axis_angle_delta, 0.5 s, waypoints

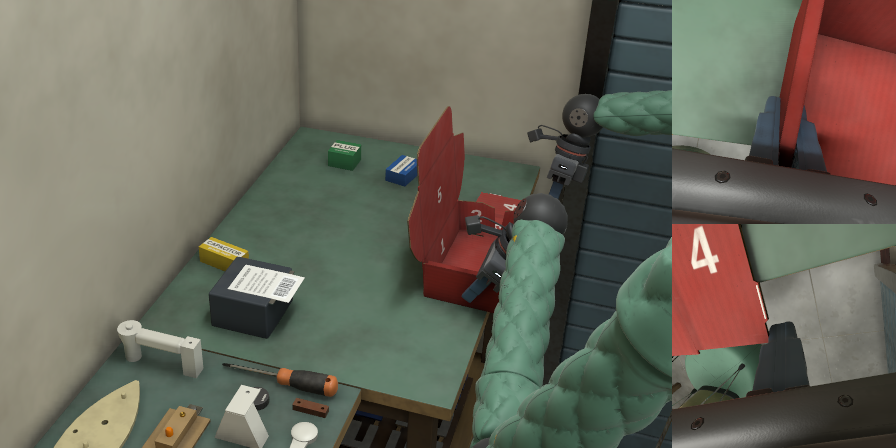R 592 -627 796, 11 31 -94, 20 -94 -29, 0. L 574 -231 833, 49 11 -86, 21 -98 -1, 9. Camera -7 1067 1902, 47 -69 -55, -83 -56 0

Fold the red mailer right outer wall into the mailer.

right position: -0.7 3.5 8.1; rotation: 0.97 0.14 0.19 7.0; gripper: 0.0
left position: -0.1 0.0 -0.3; rotation: 0.07 0.97 -0.22 0.3; gripper: 0.0
